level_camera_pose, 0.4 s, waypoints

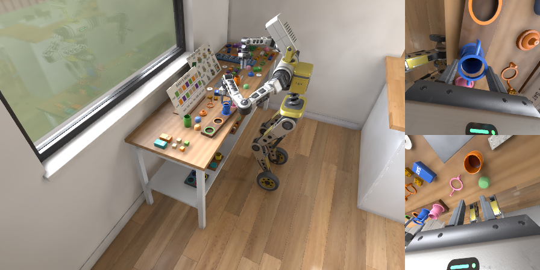R 331 1004 2007, -3 97 -23, 71 18 68, 34. L 160 1086 1592, 0 100 0, -86 0 52, 63. Base. Camera 1196, -1 66 75, 100 2 0
R583751752497597477571518568034 L540772648500600500414500552063 B500500500

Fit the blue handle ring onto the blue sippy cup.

R583751752496597476571519568034 L540772648501600500412500548053
